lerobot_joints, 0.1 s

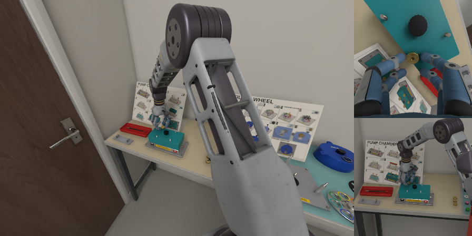R joints -6 37 89 0 53 -101, 895 66 100, 0 0 -100, -30 96 0, 30, tips 18 -23 146, 18 23 146, -18 22 146, -18 -22 146. Torso joints 410. Base. Head -18 33. Camera 297 162 541, 80 -26 -54, -31 -95 0
{"j1.pos": -6.2, "j2.pos": 37.3, "j3.pos": 89.1, "j4.pos": -0.2, "j5.pos": 53.4, "j6.pos": -100.9, "grip.pos": 24, "thumb_x.pos": 18.4, "thumb_y.pos": -23.0, "thumb_z.pos": 146.4, "index_x.pos": 18.4, "index_y.pos": 23.2, "index_z.pos": 146.3, "middle_x.pos": -18.4, "middle_y.pos": 22.4, "middle_z.pos": 146.4, "ring_x.pos": -18.4, "ring_y.pos": -22.4, "ring_z.pos": 146.5, "t1.pos": 409.6, "forward.pos": 0.0, "left.pos": 0.0, "turn_left.pos": 0.0, "pan.pos": -18.3, "tilt.pos": 32.9}

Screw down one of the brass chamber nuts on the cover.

{"j1.pos": -6.9, "j2.pos": 36.8, "j3.pos": 90.0, "j4.pos": 0.1, "j5.pos": 52.9, "j6.pos": -129.9, "grip.pos": 19, "thumb_x.pos": 18.4, "thumb_y.pos": -19.0, "thumb_z.pos": 146.4, "index_x.pos": 18.4, "index_y.pos": 19.7, "index_z.pos": 146.3, "middle_x.pos": -18.4, "middle_y.pos": 18.3, "middle_z.pos": 146.4, "ring_x.pos": -18.4, "ring_y.pos": -17.8, "ring_z.pos": 146.5, "t1.pos": 409.6, "forward.pos": 0.0, "left.pos": 0.0, "turn_left.pos": 0.0, "pan.pos": -18.1, "tilt.pos": 32.9}
